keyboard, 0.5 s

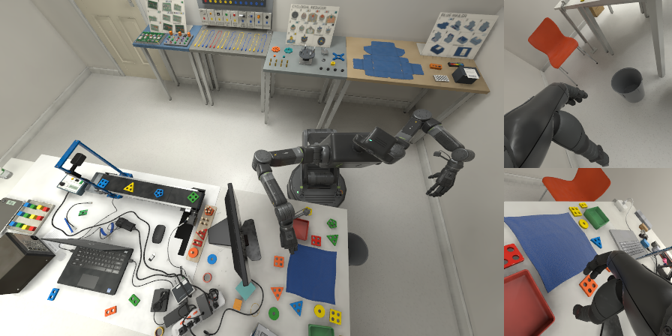R 153 1035 127, 0 100 0, 23 0 -97, 55, tips 15 11 124, 24 81 125, 6 82 125, -10 40 66, -22 39 60. L 1018 1090 443, 0 100 0, 44 0 90, 96, tips 15 12 123, 21 -106 124, 4 -106 125, -13 -107 122, -28 -104 102. Base. Camera 1163, -3 88 47, 100 3 0

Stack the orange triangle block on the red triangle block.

R> d1 s1 L> d1 f1 s1 B 60 39 3.8
